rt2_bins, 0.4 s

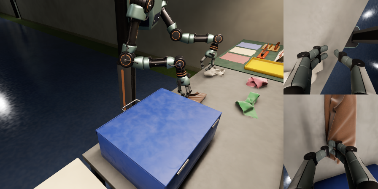R 391 -298 869, 27 -3 -96, 86 -45 26, 0, tips 0 -2 145, 12 2 146, -12 1 146. L 526 103 917, -23 -25 -94, -97 3 23, 15, tips 0 16 146, 12 -15 147, -12 -16 147. Base. Camera 348 -1249 1458, -21 82 -54, 97 26 0

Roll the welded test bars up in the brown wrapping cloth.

0 122 131 127 128 128 128 255 128 128 128 128 128 128 128 128 128 128 128 128 128 128 128 225 128 128 128 128 128 128 128 128 128 128 128 128
